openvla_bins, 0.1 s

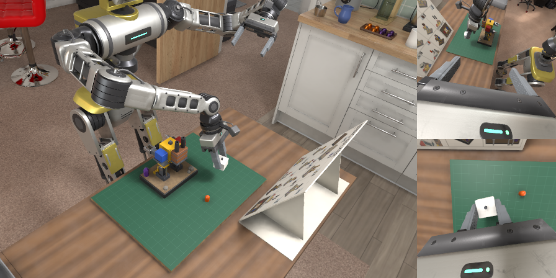R 40 71 1118, 22 83 51, -42 55 -72, 37. L 143 -329 1229, -52 84 -15, -82 -43 38, 110. Base. Camera 1666, 10 -76 -64

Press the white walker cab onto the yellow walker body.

126 114 116 128 130 129 63 128 128 128 128 128 128 255 128 128 128
